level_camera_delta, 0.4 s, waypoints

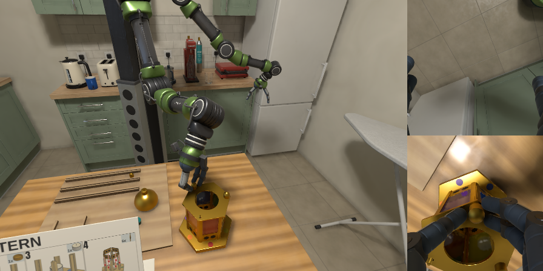R -28 463 430, 0 100 1, 57 -1 82, 17, tips 0 -18 144, 12 16 146, -12 17 146. L 395 531 1306, 0 100 0, -95 0 31, 126, tips 0 75 145, 12 -74 147, -12 -74 147. Base. Camera 1484, 1 54 84, 100 -1 0

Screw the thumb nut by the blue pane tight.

R501499499499403499483t500506501i500494501m500493501 L500500500500500500500 B500500500
